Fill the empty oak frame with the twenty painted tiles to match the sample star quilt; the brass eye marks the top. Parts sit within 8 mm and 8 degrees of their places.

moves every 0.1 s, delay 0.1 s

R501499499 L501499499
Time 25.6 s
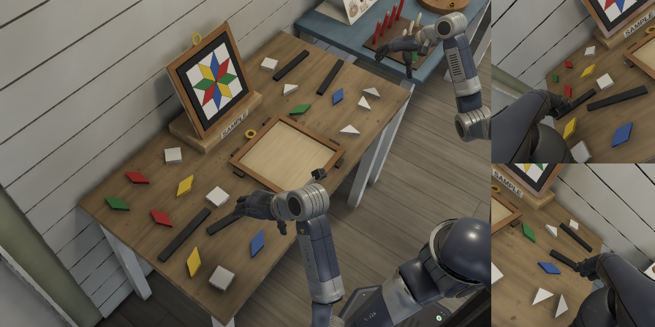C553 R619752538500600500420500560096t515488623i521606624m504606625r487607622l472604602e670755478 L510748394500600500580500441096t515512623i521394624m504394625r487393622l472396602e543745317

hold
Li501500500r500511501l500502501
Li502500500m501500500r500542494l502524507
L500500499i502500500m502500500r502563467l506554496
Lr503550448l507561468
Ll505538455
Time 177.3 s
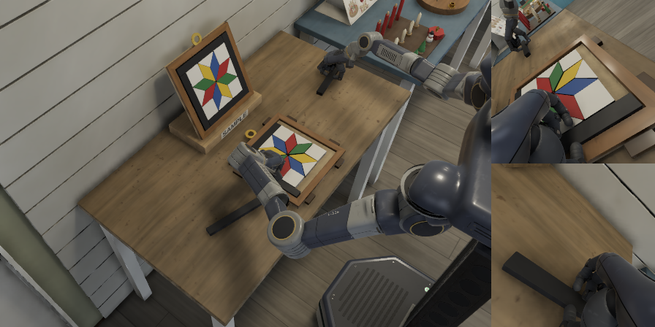C553 R580806586500600500413500549011t517527607i518563609m506543574r491540566l479539559e653747515 L520802462506600496438501422018t517476607i517431608m506456565r490458558l478459552e526737376

Rt500502498i501496497m500500497r500500497l500500498 L500495499m500500506r500501503
Ri501497497 L499493497500498500500m500500505r500501502l500500503
Rt500505498i500495498m500500497r500500497l501500497 L497491494500495500500r500500502l500500503
R501493498i500494498m500500497r500500497 L493492490500490501500m500500502r500500502l500500502e498496483
R500487497m500500497l501501498 L489494486500485502500r500500502l501501502
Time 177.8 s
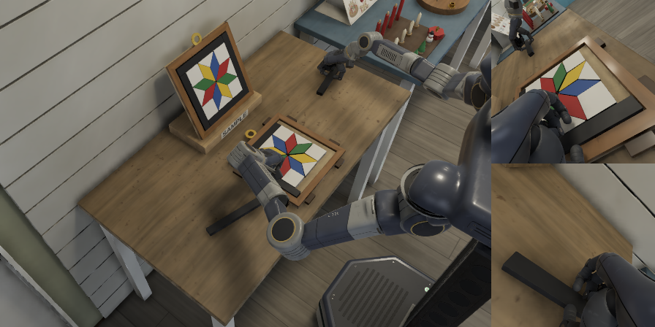C553 R580806585500600500413500549010t517528607i518564608m506544571r491540563l479539557e653747515 L519799461506600497442501418019t516477607i517429607m506456573r490459563l478460558e525736371

R498479494500498500500t500503498m500500497r499500497l500500498 L485495482500480502500r500500502
R496475488500494500500 L483498479500477501500r500500502
R492476478500488500500m500500497r500501498l500500498 L483499478499476501500r500501501e505499470
R487481468500483500500 L483500478499475502500r500501501e505497472
R483489459500478500500e501502499 L482500478500475502500e507498473
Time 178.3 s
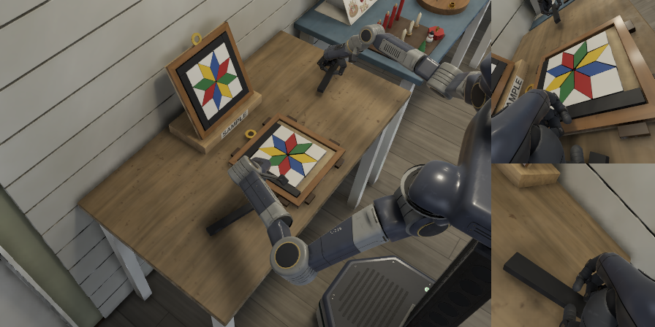C553 R576794576500600500406500534010t518528607i518564609m506544566r490541559l479540553e657747515 L509798450504600498485498401019t516477607i517429607m506456574r490460565l479461559e528736354

R480495452500475500500m500501499r499501499l500501499e498503498 L482500478500476502500e508498476
R480499449500473500500e494504497 L482500479500476502500e507498479
R479500449499472500500e490503497 L482500479500476501500e508499481
R479499449499473500500r500501499e487501499 L482503479500476501500e509501483
R479499449499473500500 L483506479500476502500e510504486
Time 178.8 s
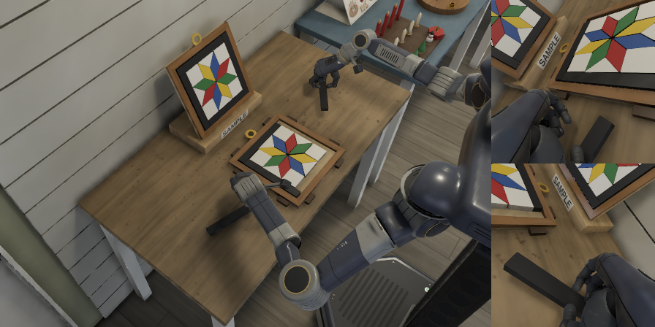C553 R565793549500600501401500484011t518528607i518564609m506545565r490542558l478541553e654749514 L498799438502600499531499405019t516477607i517429607m506456574r490460566l479461559e533735342

R480500449500473500500 L485508482500479501500e510507490
R480501450500473500500 L488507485501482501500e509509494
R480503450499473500500 L492506489500487501500
R480504451499474500500 L495504493500493501500
R482506457500477500500 L499502497500497500500
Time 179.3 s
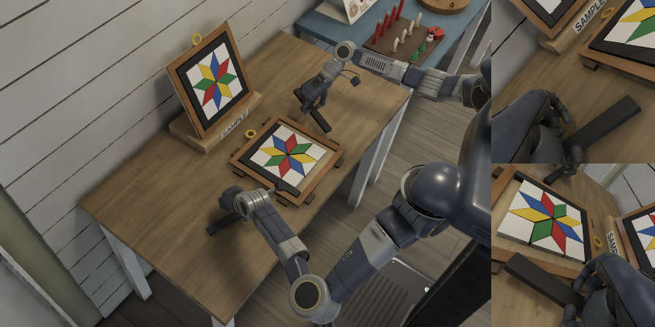C553 R553795521500600500423500437011t518528607i518564609m506545565r490542558l478541552e642748513 L492802431500600500557500418019t516477607i517429607m506456574r490460566l479461559e538739338

R486507465500481500500
R491505476499487500500 L501499500
R495503486499493500500
R499501493500497500500
hold
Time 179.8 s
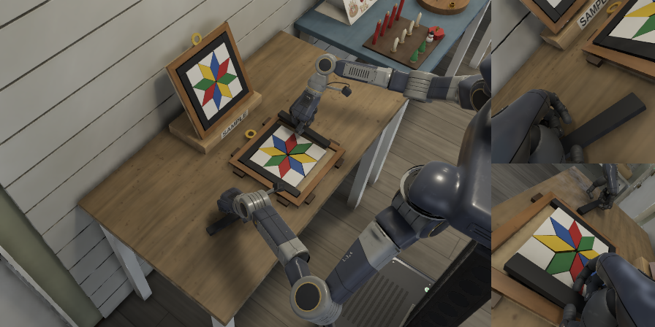C553 R548798509500600500438500421011t518528607i517564609m506545565r490542558l478541552e634748511 L492803430501600500558500419019t516477607i517429607m506456574r490460566l479461559e538739338

R502499500500500501500
hold
hold
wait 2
R501500500
L502499501
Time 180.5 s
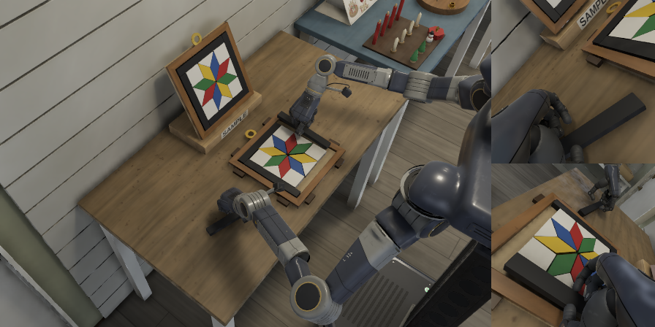C553 R548798509500600500438500421011t518528607i517564609m506545565r490542558l478541552e635748511 L492803430501600500558500419019t516477607i517429607m506456574r490460566l479461559e538739338

Rt498503498i501493497
hold
hold
R501500500499499499500 L501501499
R501502500498499498500 L501502499
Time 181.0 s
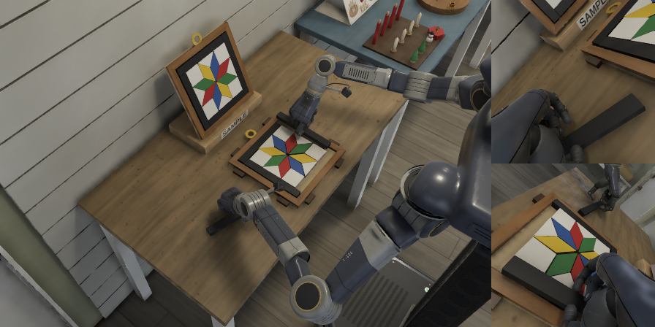C553 R548798509500600500439500421011t516528607i517564609m506545565r490542558l478541552e634747511 L492803431501600500558500418019t516477607i517429607m506456574r490460566l479461559e538740338

R501503500497499497500 L501503499
R502503500497498497500 L501504500500500501500
R501503500498498498500 L501504500
R501502500 L501504499
R501502500 L501503499
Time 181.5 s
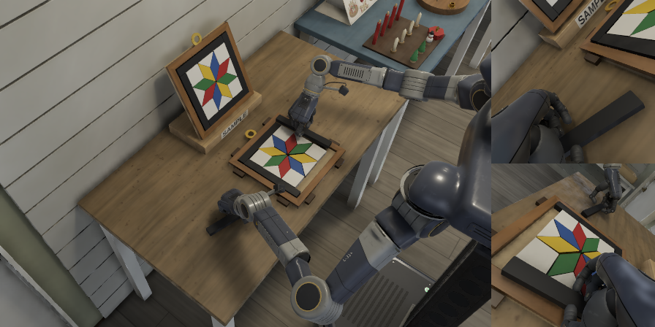C553 R548800510505600495441499419011t516528607i517564609m506545565r490542558l478541552e631746510 L492805431500600500558500418019t516477607i517429607m506456574r490460566l479461559e539741338

R502502500 L501503500
R502502499
R501501499 L502500500
R500501498
R500501497 L501500500
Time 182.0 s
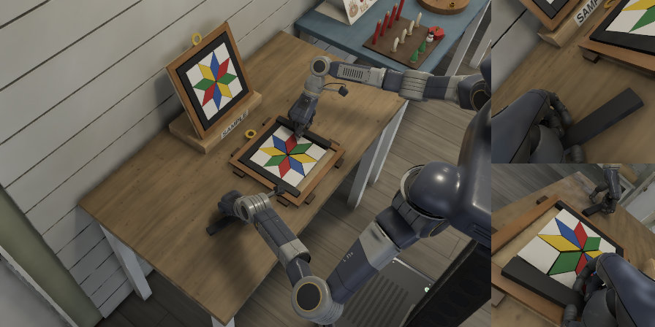C553 R548801509505600496441499419011t516528607i517564609m506545565r490542558l478541552e630746510 L492806431500600500558500418019t516477607i517429607m506456574r490460566l479461559e539741338

R500501497
hold
R500503498
R501505498
R501506499
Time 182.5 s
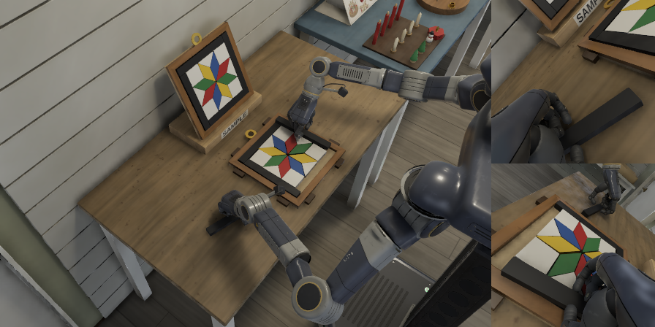C553 R548801509504600496441499419011t516528607i518563608m506545565r490542558l478541552e630746510 L492806431500600500558500418019t516477607i517429607m506456574r490460566l479461559e539741339

R502507500
R501499499
R501499498
hold
hold
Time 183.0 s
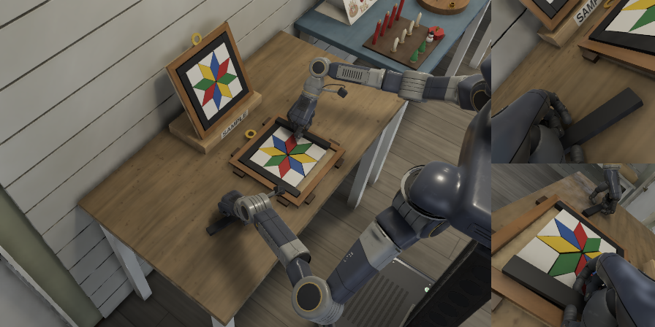C553 R548801508505600495441499419011t516528607i518564608m506545565r490542558l478541552e630746510 L492807431500600500558500418019t516477607i517429607m506456574r490460566l479461559e539742339

hold
hold
R501498499
R501496499
R501494500
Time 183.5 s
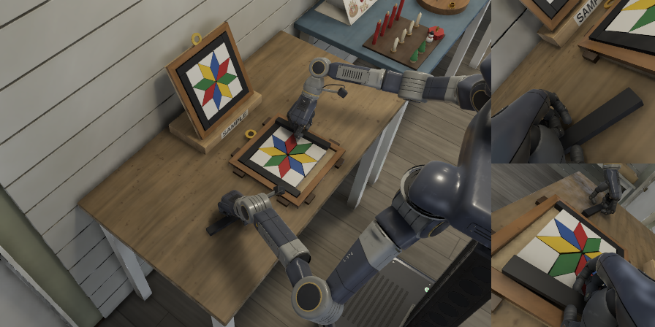C553 R548801508505600495441499419011t516528607i518564609m506545565r490542558l478541552e630746510 L492807431500600500558500418019t516477607i517429607m506456574r490460566l479461559e539741338

R501493500
R501495500
hold
hold
hold
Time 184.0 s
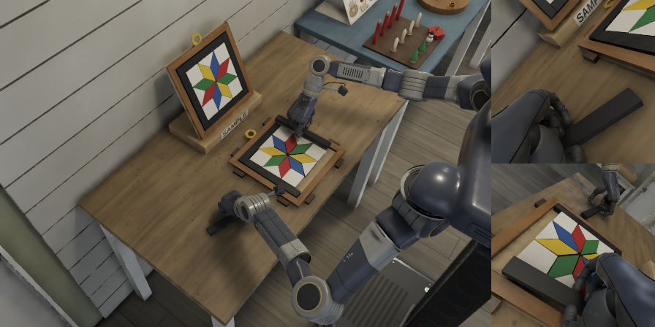C553 R548799508505600496441499419011t516528607i518564609m506545565r490542558l478541552e630746510 L492806431500600500558500418019t516477607i517429607m506456574r490460566l479461559e539741338

R502500500501501498500
R502501500503502495500
R502501501504503493500
R502502502505503492500
R502502501504502494500
R502501500
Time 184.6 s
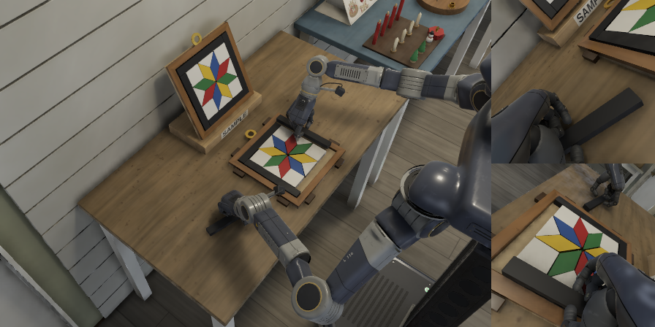C553 R548800509516599502438511422011t516528607i518564609m506545565r490542558l478541552e627744510 L492807431500600500558500418019t516477607i517429607m506456574r490460566l479461559e539741338

R502502500501500500500
hold
R501502499500500500500
Rt501503498
R500500498
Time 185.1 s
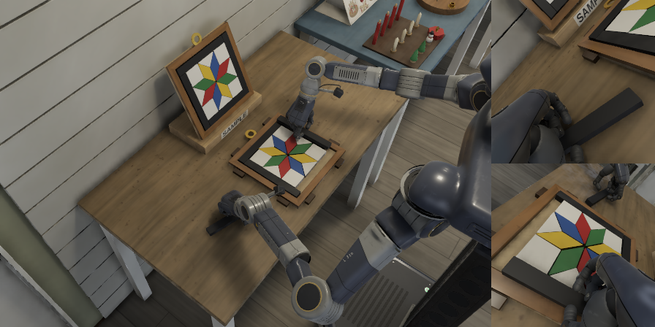C553 R549801509517599503438513423011t516528607i518564609m506545565r490542558l478541552e627744510 L492806431500600500558500418019t516477607i517429607m506456574r490460566l479461559e539741338

R500500497
R500500496
R500499497
R500500498
R501502499
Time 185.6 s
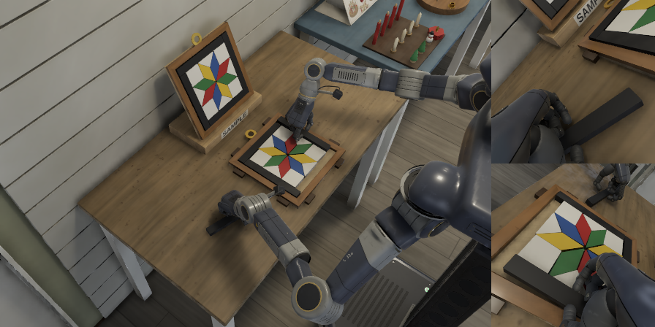C553 R548802508517599503438513423011t517528607i518563609m506545565r490542558l478541552e627744510 L492806431500600500558500418019t516477607i517429607m506456574r490460566l479461559e539741338

R502503501499500501500
R502502502496501504500
R502500502495501504500
hold
hold
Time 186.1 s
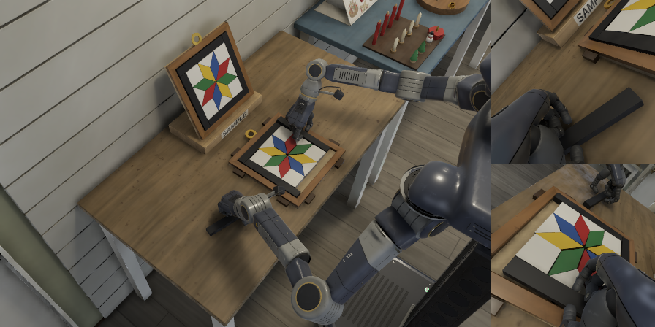C553 R548803508513599498437506423011t517528607i518563608m506545565r490542558l478541552e628746509 L492806431500600500558500418019t516477607i517429607m506456574r490460566l479461559e539741338

R501499500
hold
R501499499501499498500
R500500498501498494500
R500500499500499495500
R501499501497500500500
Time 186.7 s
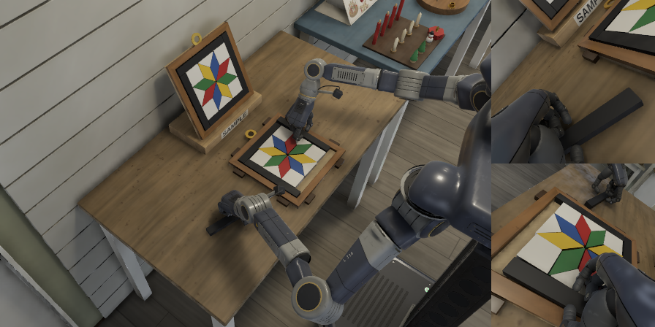C553 R548803508519598498439510422011t517528607i518563608m506545565r490542558l478541552e624743509 L492807431500600500558500418019t516477607i517429607m506456574r490460566l479461559e539741338

R502499502496500503500
hold
hold
hold
R501499500t500503498i501495498 Lt501496500i500504500
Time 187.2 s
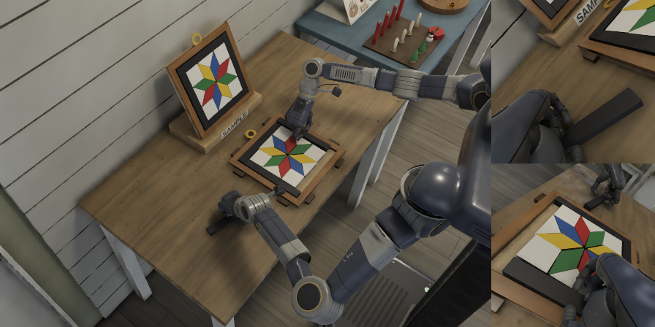C553 R548803509516599495439506421011t517528607i518563608m506545565r490542558l478541552e625744509 L492806431500600500558500418019t516477607i517429607m506456574r490460566l479461559e539741338

Rt500501499i500498499 Lt501495500i500505500
R501498500t500499500i500501500 Li501505500
Rt500497500i500502500 Li501505500
R501497499t500496500i500504500 Lt500498500i500505500
R501496499t499495500i499506500m500499502r500500502l500500502 Li500505500
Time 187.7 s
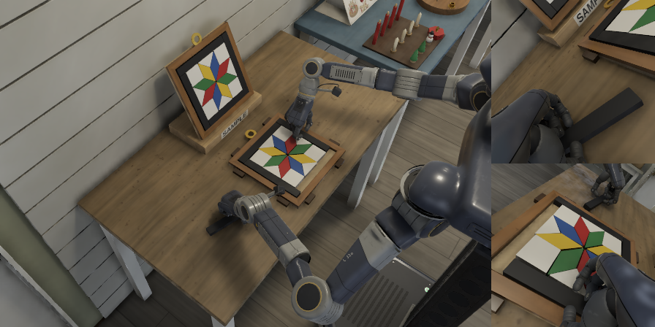C553 R548802509516599495439506421015t517525607i518566609m506545565r490542558l478541552e625743509 L492806431500600500558500418011t517472607i518436608m506456574r490460566l479461559e539741338

R502490500t499498499i499505499m500499505r500500503l500499504 Lt500501499i500501499
R502481501t500500499m500499507r500499504 Lt500498498i500503498m500500497r500500497l500499498
R505471504500502500500m500500506r500500503l500500503e506492510 Ll501500497
R509464508501505500500m500500504r500500502l500500502e513492513 L501499500t501496499i501504499m500500497r500500497
R516466516502509501500r500500502e522497512 L501494500m500500497r500500497l500500498
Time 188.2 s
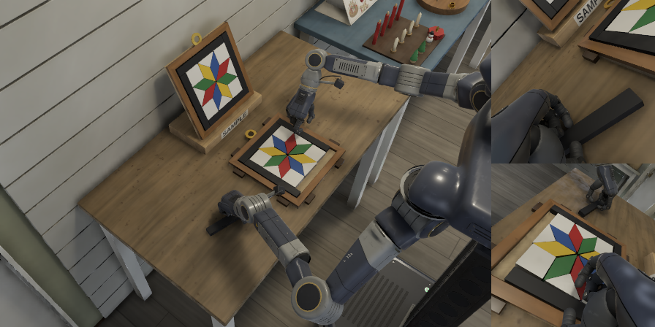C553 R550790511516599495436507424018t517523606i517570608m506543573r490542562l478540557e629741513 L492806431500600500558500418011t517472606i518436608m506456571r490460563l479461557e539742338

R523472524502513502500m500500501r500500502l501500501e529501511 L502487500m500500497r500500497l500500498
R530484531503517503500m500500501r500500502l501500501e537507508 L506479503t500497498m500500497r500500497l500500498
R534494536503519503500 L513475507500499500500m500500497l500499498
R536499539503520504500r500499501l500499501 L523476513500497500500
R536500539503521504500r500499501 L532480520500496500500m500499497r500499498l500499499
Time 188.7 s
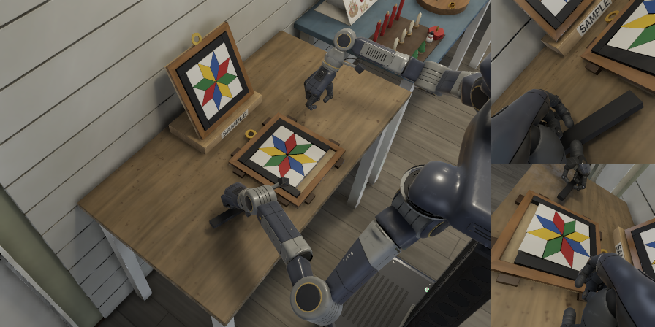C553 R565782529509600497414506449018t517524606i517571608m506543574r490541565l479540559e650746516 L497796434500600500560501420010t518471607i518436608m506456566r490460559l479460554e538740338

R535500539503521503500 L542489526500495500500
R534500537503520503500r500499501e530507494 L549496530500494500500e500519525
R530499533502518503500 L552499531500493500500r499499499l500499499e500520531
R525500527501515503500 L552500531500493500500e501520537
R517500518501510502500 L552500531500494500500e503519542
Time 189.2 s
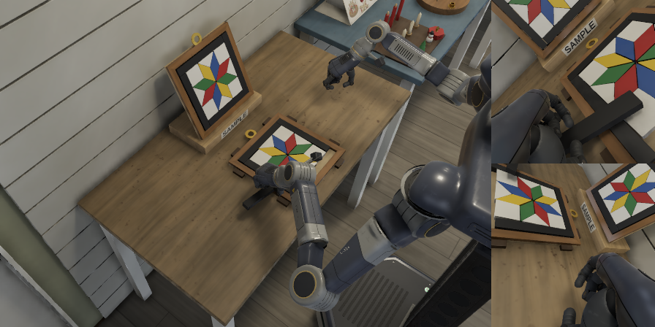C553 R582783549501600499401501485018t517524606i517571608m506543574r490540566l478539559e665751512 L526793452500600500570501428011t518471607i518436608m506455564r490458557l478459552e539750352

R511499511501506501500 L552501531500494500500e504518546
R505499504 L551503531500494500500e507516549
L549505530500494500500e509513550
L544507526500494500500e511510545
L537507521500495500500e511507537
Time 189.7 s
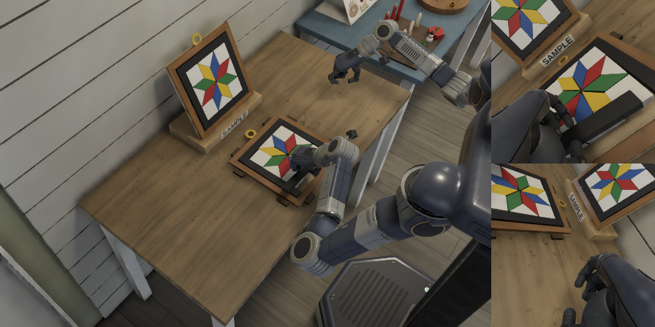C553 R584783551500600499401500488018t517524606i517571608m506543574r490540566l478539559e667751511 L550795468500600500577500436011t518471607i518436608m506455564r490458557l478459552e543758377

L526505514e508503526
L516504508500499500500t499498499i501506497r500499500
L507502503
hold
R500499499
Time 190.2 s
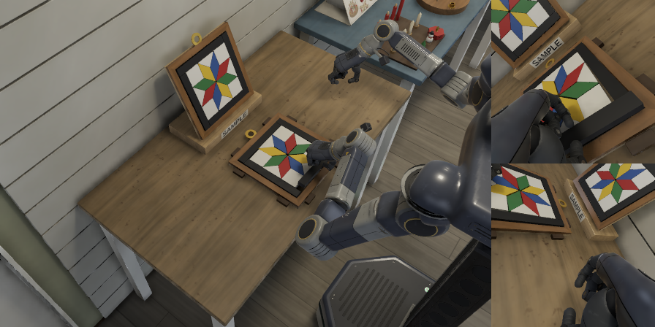C553 R584783551500600499401500488018t517524606i517571608m506543574r490540566l478539559e667751511 L558797473499600500579500438011t518472607i518436608m506455564r490458557l478459552e545759385

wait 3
R500499498 L500499498
hold
L500500498
R500499498
hold
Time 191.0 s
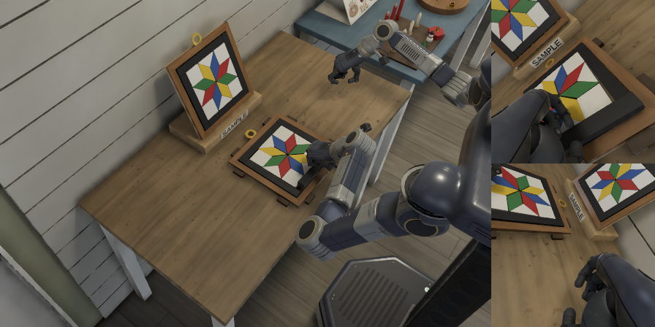C553 R584782551500600499401500488018t517524606i517571608m506543574r490540566l478539559e667751511 L558798472500600500579500438011t518472607i518436608m506455564r490458557l478459552e545759385

hold
L500500498502499499500
L499502498504499497500
L499503498505500496500
L499503498505500496500
L500503499504500497500
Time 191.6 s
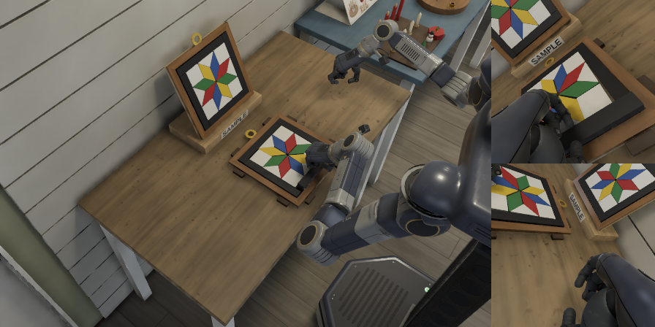C553 R584782551500600499401500488018t517524606i517571608m506543574r490540566l478539559e667751511 L558799472504600506579500439011t518472607i518436608m506455564r490458557l478459552e547761380

L500503499
R500499499 L500502499
L500502499
L500502499
hold
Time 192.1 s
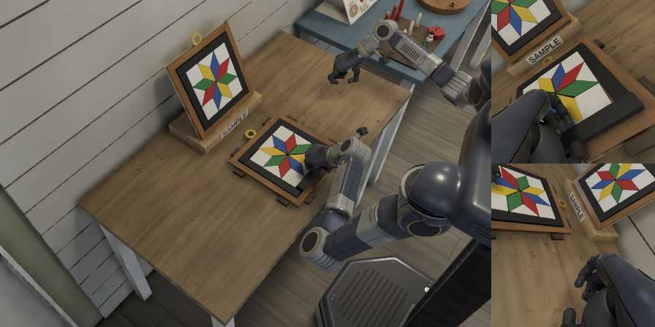C553 R584782551500600499401500488018t517524606i517571608m506543574r490540566l478539559e667751511 L558801472506600508579500439011t518472607i518436608m506455564r490458557l478459552e548762378

L499500499
L497500500
L496500500
hold
L499501499501500500500
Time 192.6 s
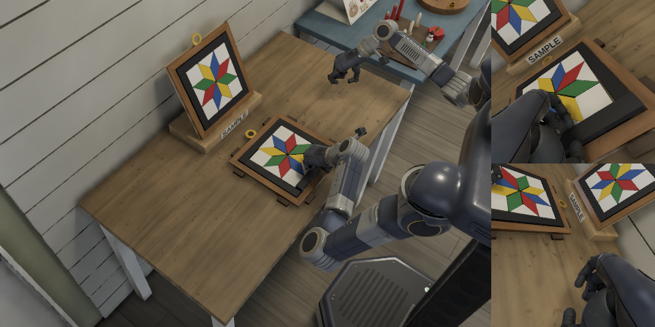C553 R584782551500600499401500488018t517524606i517571608m506543574r490540566l478539559e667751511 L556801473506600508579500439011t517472607i518436608m506455564r490458557l478459552e548762378

L500503499
L500504499
L501503499
L501502498
hold
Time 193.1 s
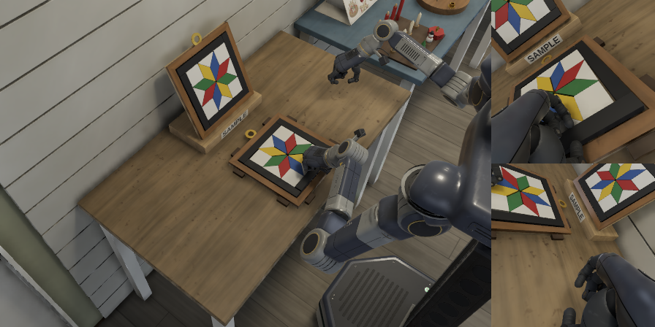C553 R584782551500600499401500488018t517524606i517571608m506543574r490540566l478539559e667751511 L556803473506599509579501439011t517472607i518436608m506455564r490458557l478459552e548762377

L501499499
hold
hold
Lt500499499i500503499
L500498499t501500500i500501500
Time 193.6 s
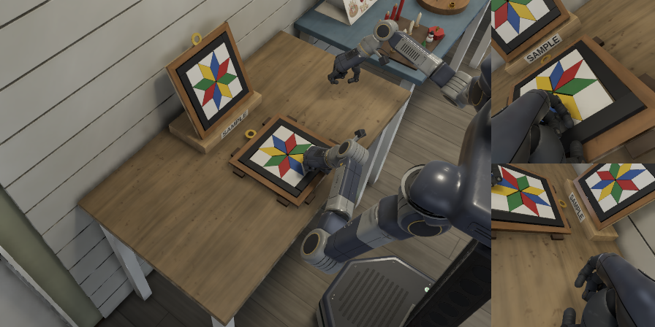C553 R584782551500600499401500488018t517524606i517571608m506543574r490540566l478539559e667751511 L557803473506599509579501439011t518472607i518436608m506455564r490458557l478459552e548762378

Lt500502500i500498500
L500498498t500504501i500497500
L500498498t499505500i499494500m500500501r500500501l500500501
L500497499t499503499m500501505r500502503l501502503
L500493499m500501507r500502504l500501503e495496503
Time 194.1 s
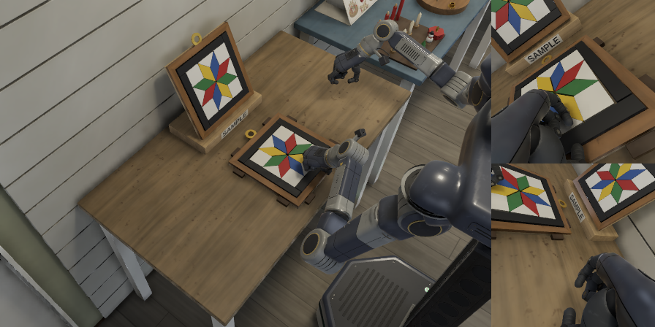C553 R584782551500600499401500488018t517524606i517571608m506543574r490540566l478539559e667751511 L556802473506599509579501439018t517477607i517431608m506456566r490458559l478459553e548762378

L500486498m500501507r500501502
L496477497500502500500m500500505r500500502l500500502
L491468495500506500500r500500502
L482463490501510500500e481484487
L473460486502514501500i500500499m500500501r500500502l500500502e477480477
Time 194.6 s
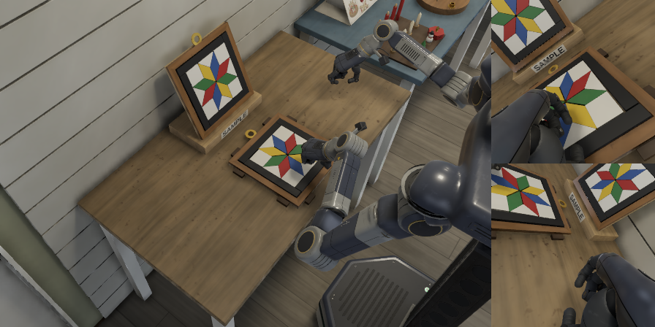C553 R584782551500600499401500488018t517524606i517571608m506543574r490540566l478539559e667751511 L552788471506599509573501432018t517477606i517430608m506456574r490459563l478460557e542757376

L466461482502519501500r500500502e477477468
L461464480502522501500r500500502e480474461
L458471479503523501500r500500502l501500501e485473459
L458479479503523501500
L458489479503524501500
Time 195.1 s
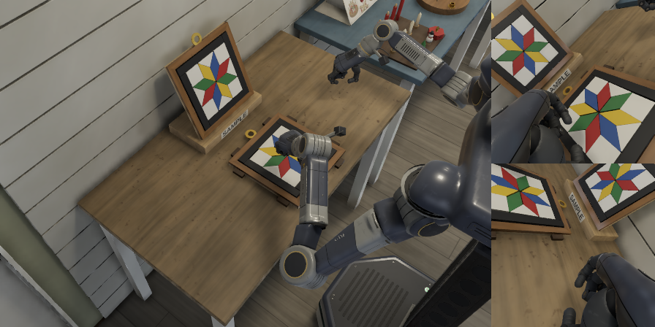C553 R584782551500600499401500488018t517524606i517571608m506543574r490540566l478539559e667751511 L531771460508599510541506409018t517477606i517430607m506456574r490459565l479460559e533744355

L458496480503524501500l500501501
L458499480504523501500
L460500480504522501500
L465500482503520502500
L472499485503517502500
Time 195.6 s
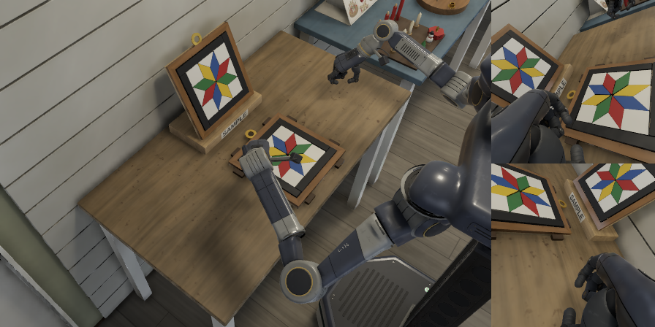C553 R584782551500600500401500488018t517524606i517571608m506543574r490540566l478539559e667751511 L508770450510599512500512401018t517477606i517430607m506456574r490459566l478461560e532738348

L481499490502512501500
L489500494501508501500
L496500497
L500499498500501500500
L501499499
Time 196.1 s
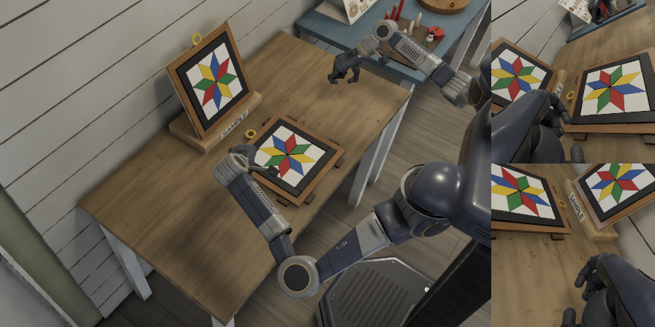C553 R584782551500600500401500488018t517524606i517571608m506543574r490540566l478539559e667751511 L502770447511599513487515402018t517477606i517430607m506456574r490459566l478461560e530737350

hold
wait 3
L502500500
hold
hold
hold
